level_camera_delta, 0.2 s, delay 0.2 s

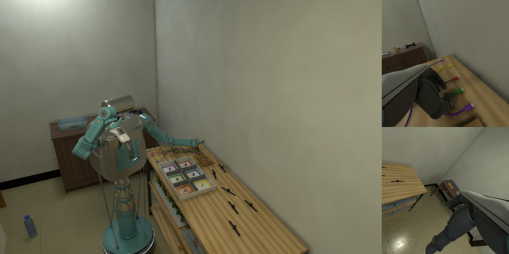R -326 767 1181, 0 100 0, 74 0 -68, 96, tips 15 -12 123, 21 106 124, 4 106 125. L 104 1387 2194, 41 88 23, 46 3 -89, 5, tips 18 -33 106, 18 -61 108, 6 -43 75. Base. Camera 1406, 1 46 89, 100 -3 0

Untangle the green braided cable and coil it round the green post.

R500500500t500500500 L499507500500504500499t500500500i500501499m500500500 B500500500
